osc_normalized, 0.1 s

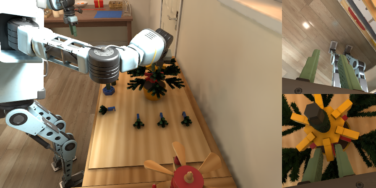R 541 -411 221, 23 37 -90, 84 -54 -1, 23. L 377 266 245, -1 0 -100, 3 -100 0, 34. Base. Camera -39 -1031 700, 49 63 -61, 79 -61 0

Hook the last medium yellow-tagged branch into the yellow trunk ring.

[0.000, 0.000, 0.000, 0.000, 0.000, 0.000, 0.52, 0.000, 0.000, 0.000, 0.000, 0.000, 0.000, 0.39, 0.000, 0.000, 0.000]
